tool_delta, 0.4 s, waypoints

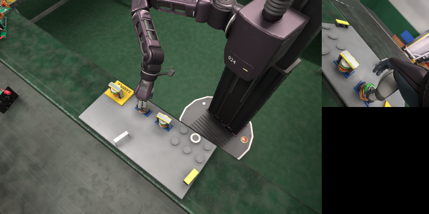R -57 761 442, 0 100 2, -42 2 -91, 49, tips 13 8 104, 20 70 105, 5 70 105, -8 33 54, -18 33 48. Base. Camera 1617, 0 87 48, 100 0 0

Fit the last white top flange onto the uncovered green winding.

R502501499500500500500t500500500i500501500m500500500r500500502l500500501 B500500500
